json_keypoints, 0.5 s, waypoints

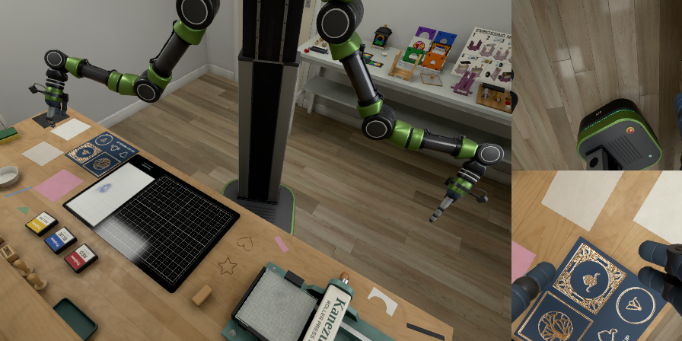R 200 -838 176, 7 -34 -94, -97 -25 2, 66, tips 0 -42 142, 12 41 143, -12 41 143. L 311 715 87, 1 1 -100, 76 -64 0, 126, tips 0 75 145, 12 -74 147, -12 -74 147. Base. Camera 1044 95 898, -70 -8 -71, -15 99 4
{"right": {"points": [191.3, -797.5, 288.8, 241.3, -827.1, 175.3, 157.9, -848.7, 176.8], "thumb": [0.0, -42.2, 141.6], "index": [11.5, 41.0, 142.8], "middle": [-11.5, 41.2, 142.7]}, "left": {"points": [310.1, 713.7, 207.3, 367.2, 667.9, 87.4, 255.5, 762.2, 87.2], "thumb": [0.0, 75.2, 145.4], "index": [11.5, -74.1, 146.5], "middle": [-11.5, -74.1, 146.5]}, "base": [0.0, 0.0, 0.000]}

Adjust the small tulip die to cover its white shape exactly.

{"done": true}
